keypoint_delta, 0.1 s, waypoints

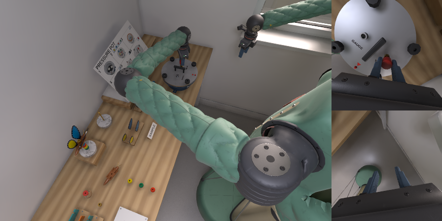R 448 897 927, 0 100 0, 71 1 71, 45. L 65 934 904, 0 100 0, -24 0 97, 26. Base. Camera 1073, -4 86 50, 100 4 0

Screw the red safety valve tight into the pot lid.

R500500500499500499499499499 L499500500519500475483500527 B500500500
